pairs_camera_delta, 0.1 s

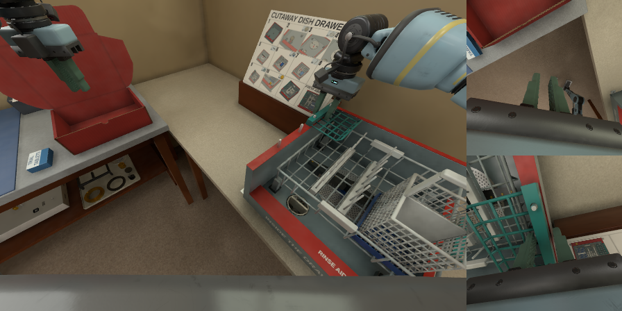R 294 -141 514, 0 66 75, -64 -58 50, 30. L -402 -181 404, 0 65 76, 100 -2 1, 16. Base. Camera 501, 0 -65 -76

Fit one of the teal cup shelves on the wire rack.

R: position x=+0 y=-1 z=-1 | L: position x=+0 y=+0 z=+0 rotation rx=-0.1 ry=+0.0 rz=+0.0 | base forward=+0 left=+0 turn_left=+0.0
